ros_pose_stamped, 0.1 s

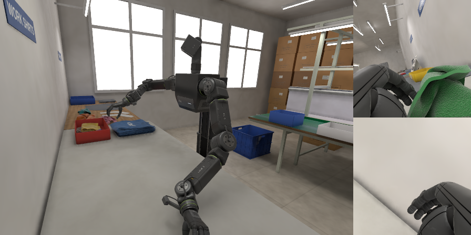R 528 -266 232, 37 0 -93, 93 0 37, 44, tips 12 11 104, 18 68 105, 3 68 105, -11 68 102, -23 70 92. L 495 630 30, 50 57 -65, 8 -78 -62, 30, tips 13 -18 104, 17 -60 105, 3 -61 105, -11 -61 102, -24 -63 92. Base. Camera 719 926 514, -49 -84 -24, -87 49 3
right_pose: {position: {x: 0.5281, y: -0.2656, z: 0.2318}, orientation: {x: 0.696, y: 0.693, z: 0.135, w: 0.133}}
right_gripper: {position: 0.0440}
right_thumb: {thumb_x: 0.0122, thumb_y: 0.0112, thumb_z: 0.1045}
right_index: {index_x: 0.0176, index_y: 0.0676, index_z: 0.1052}
right_middle: {middle_x: 0.0032, middle_y: 0.0679, middle_z: 0.1053}
right_ring: {ring_x: -0.0107, ring_y: 0.0680, ring_z: 0.1023}
right_little: {little_x: -0.0233, little_y: 0.0700, little_z: 0.0921}
left_pose: {position: {x: 0.4947, y: 0.6296, z: 0.0299}, orientation: {x: -0.908, y: 0.051, z: -0.259, w: 0.326}}
left_gripper: {position: 0.0302}
left_thumb: {thumb_x: 0.0127, thumb_y: -0.0180, thumb_z: 0.1043}
left_index: {index_x: 0.0175, index_y: -0.0602, index_z: 0.1054}
left_middle: {middle_x: 0.0035, middle_y: -0.0612, middle_z: 0.1053}
left_ring: {ring_x: -0.0105, ring_y: -0.0610, ring_z: 0.1020}
left_little: {little_x: -0.0235, little_y: -0.0630, little_z: 0.0919}
base: {forward: 0.0000, left: 0.0000, turn_left: 0.000}

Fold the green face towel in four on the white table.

right_pose: {position: {x: 0.5280, y: -0.2656, z: 0.2319}, orientation: {x: 0.696, y: 0.693, z: 0.135, w: 0.133}}
right_thumb: {thumb_x: 0.0124, thumb_y: 0.0109, thumb_z: 0.1045}
right_index: {index_x: 0.0175, index_y: 0.0682, index_z: 0.1052}
right_middle: {middle_x: 0.0033, middle_y: 0.0680, middle_z: 0.1052}
right_ring: {ring_x: -0.0107, ring_y: 0.0682, ring_z: 0.1023}
left_pose: {position: {x: 0.4970, y: 0.6357, z: 0.0293}, orientation: {x: -0.907, y: 0.043, z: -0.263, w: 0.327}}
left_gripper: {position: 0.0298}
left_thumb: {thumb_x: 0.0126, thumb_y: -0.0182, thumb_z: 0.1043}
left_index: {index_x: 0.0180, index_y: -0.0606, index_z: 0.1054}
left_middle: {middle_x: 0.0034, middle_y: -0.0615, middle_z: 0.1053}
left_ring: {ring_x: -0.0106, ring_y: -0.0616, ring_z: 0.1021}
left_little: {little_x: -0.0235, little_y: -0.0628, little_z: 0.0919}
base: {forward: 0.0000, left: -0.0001, turn_left: 0.000}
